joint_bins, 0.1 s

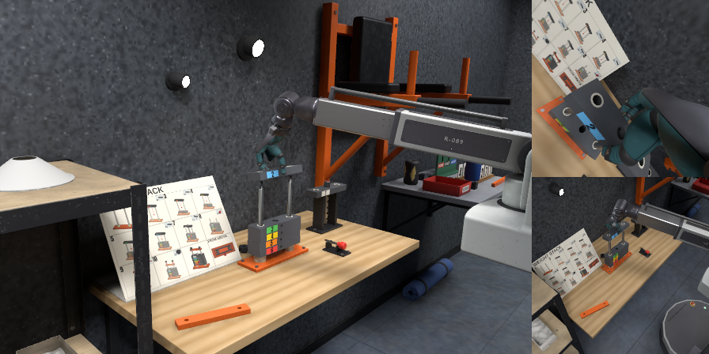R joints -29 99 197 -16 -76 8, 713 312 302, -13 -28 -95, 94 27 -20, 49, tips 17 9 123, 23 75 123, 6 71 123, -8 28 65, -17 31 56. Torso joints 700. Base. Camera -374 1196 586, 77 -60 -21, -61 -79 2

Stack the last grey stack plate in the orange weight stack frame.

126 126 121 122 136 132 92 128 128 128 128 128 128 128 128 128 128 128 128 128 128 128 128 128 128 128
